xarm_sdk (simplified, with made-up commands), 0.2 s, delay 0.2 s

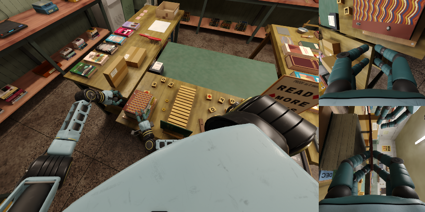R 442 -76 116, 99 -10 -2, 2 0 100, 0, tips 18 -7 130, 19 7 130, -19 7 131, -19 -8 130. L 596 3 149, 27 -54 -80, -63 52 -57, 11, tips 19 13 131, 19 -14 131, -19 -14 131, -19 14 131. Base. Head -30 60. Camera 111 -33 739, 43 -25 -87, -50 -87 0
right.set_servo_cartesian([442.1, -75.8, 116.2, 91.1, 0.2, 84.0])
right.set_gripper_position(0)
right.move_thumb(18.5, -7.4, 129.9)
right.move_index(18.6, 6.8, 130.3)
right.move_middle(-18.6, 6.6, 130.7)
right.move_ring(-18.6, -7.5, 130.3)
left.set_servo_cartesian([595.8, 2.9, 148.5, -144.2, -11.4, -137.9])
left.set_gripper_position(83)
left.move_thumb(18.6, 13.4, 131.1)
left.move_index(18.6, -13.7, 130.8)
left.move_middle(-18.6, -13.7, 130.8)
left.move_ring(-18.6, 13.6, 130.9)
base.move(0.0, 0.0, 0.0)
head.move(-30.0, 60.0)

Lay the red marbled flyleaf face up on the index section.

right.set_servo_cartesian([442.9, -76.6, 109.8, 94.5, 0.0, 84.0])
right.move_thumb(18.5, 11.0, 119.6)
right.move_index(18.6, -24.3, 108.3)
right.move_middle(-18.6, -24.6, 108.6)
right.move_ring(-18.6, 22.7, 108.5)
left.set_servo_cartesian([595.6, 2.6, 148.6, -144.2, -11.4, -137.9])
left.set_gripper_position(86)
left.move_thumb(18.6, 13.6, 131.2)
left.move_index(18.6, -13.8, 131.3)
left.move_middle(-18.6, -13.9, 131.3)
left.move_ring(-18.6, 13.7, 131.3)
base.move(-0.1, 0.1, 0.0)
